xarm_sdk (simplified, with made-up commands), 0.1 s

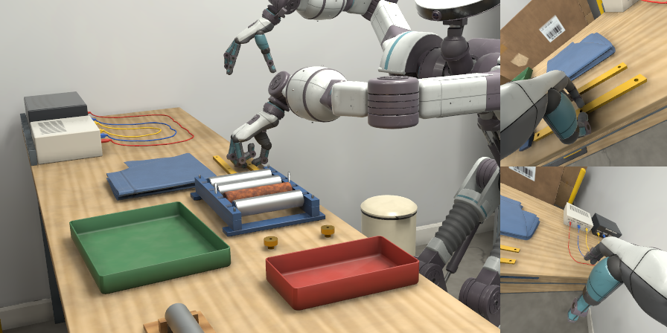R 361 -651 236, 0 0 -100, 71 -70 0, 119, tips 21 -14 152, 30 130 154, 6 130 155. L 603 -378 3, 1 1 -100, -95 32 -1, 4, tips 24 -39 133, 27 -72 136, 9 -56 79. Base. Camera 1785 1114 575, -60 -75 -29, -77 63 -4
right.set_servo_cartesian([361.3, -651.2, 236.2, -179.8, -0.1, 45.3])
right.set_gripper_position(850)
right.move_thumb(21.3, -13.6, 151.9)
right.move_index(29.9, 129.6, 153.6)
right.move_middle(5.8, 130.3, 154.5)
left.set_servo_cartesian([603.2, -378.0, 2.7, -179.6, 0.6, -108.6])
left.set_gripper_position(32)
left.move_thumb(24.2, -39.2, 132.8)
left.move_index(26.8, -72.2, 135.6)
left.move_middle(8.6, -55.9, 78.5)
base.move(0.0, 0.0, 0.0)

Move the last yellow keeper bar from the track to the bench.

right.set_servo_cartesian([361.4, -650.9, 235.8, -179.8, -0.1, 45.3])
right.move_thumb(21.2, -13.5, 151.9)
left.set_servo_cartesian([603.9, -377.3, -1.3, -179.6, 0.5, -108.6])
left.set_gripper_position(23)
left.move_thumb(24.2, -38.2, 132.8)
left.move_index(26.8, -73.2, 135.6)
left.move_middle(8.6, -55.1, 79.2)
base.move(-0.1, -0.1, 0.0)
